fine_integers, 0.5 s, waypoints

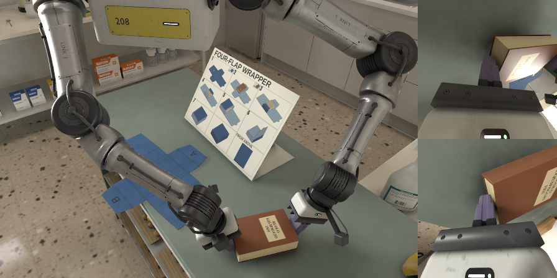R 377 246 37, -14 37 -92, -34 85 40, 0. L 307 408 40, 15 -37 -92, 35 -85 40, 0. Base. Camera 795 272 719, -76 -13 -64, -17 99 -1
37665,24562,3678,5676,-29523,-6144,0,30667,40842,3975,26878,5299,1036,0,0,0,0

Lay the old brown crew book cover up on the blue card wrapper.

36939,25624,4051,5715,-29376,-6573,0,30954,39945,4040,26623,5217,1098,0,-1405,1276,-442
